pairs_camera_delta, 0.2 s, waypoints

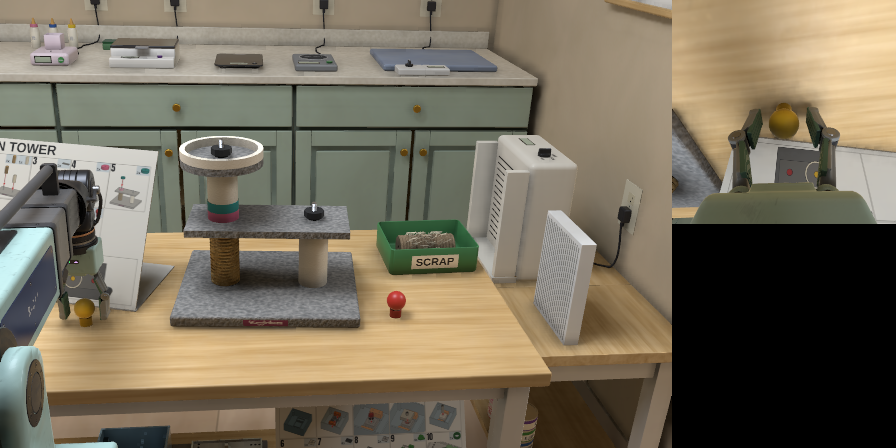R -446 154 1276, -4 92 40, -100 -2 -4, 57. Base. Camera 1405, 3 -92 -39

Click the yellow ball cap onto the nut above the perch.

position x=+0 y=+0 z=+0 rotation rx=+0.0 ry=-0.5 rz=-0.2 grip=-40 | base forward=+0 left=+0 turn_left=+0.0
